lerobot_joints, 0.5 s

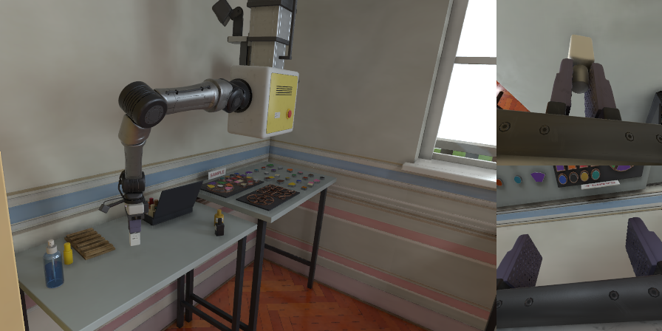R joints 121 74 -84 140 -57 105 -109, 281 -300 1419, 0 0 -100, 0 100 0, 94. L joints 19 90 -81 110 58 -34 -84, 204 528 940, 0 0 -100, 85 -52 0, 17. Torso joints 561. Base. Camera -643 1210 1476, 48 -84 -26, -85 -52 7
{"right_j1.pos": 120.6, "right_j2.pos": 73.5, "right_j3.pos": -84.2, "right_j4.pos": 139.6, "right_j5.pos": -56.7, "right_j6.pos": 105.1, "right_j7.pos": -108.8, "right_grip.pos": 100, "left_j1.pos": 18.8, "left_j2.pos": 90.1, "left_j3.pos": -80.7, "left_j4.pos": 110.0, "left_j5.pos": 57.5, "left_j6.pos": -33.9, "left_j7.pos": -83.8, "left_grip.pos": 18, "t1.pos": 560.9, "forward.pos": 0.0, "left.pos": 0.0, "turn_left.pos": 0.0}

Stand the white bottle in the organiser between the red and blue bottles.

{"right_j1.pos": 120.6, "right_j2.pos": 73.5, "right_j3.pos": -84.2, "right_j4.pos": 139.6, "right_j5.pos": -56.8, "right_j6.pos": 105.2, "right_j7.pos": -108.9, "right_grip.pos": 100, "left_j1.pos": 25.8, "left_j2.pos": 88.7, "left_j3.pos": -72.2, "left_j4.pos": 122.6, "left_j5.pos": 59.8, "left_j6.pos": -52.9, "left_j7.pos": -70.6, "left_grip.pos": 0, "t1.pos": 560.8, "forward.pos": -0.1, "left.pos": 0.0, "turn_left.pos": 0.0}
